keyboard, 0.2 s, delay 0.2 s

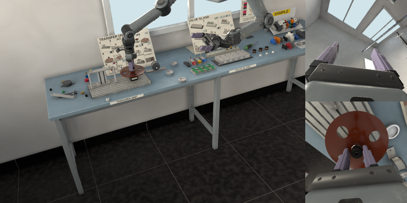R -233 935 1899, 0 100 0, 13 0 99, 39. L 197 630 1541, -82 -28 -50, 37 40 -84, 94. Base. Camera 1871, -5 55 84, 100 9 0

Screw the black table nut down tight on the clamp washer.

R> w1 q23
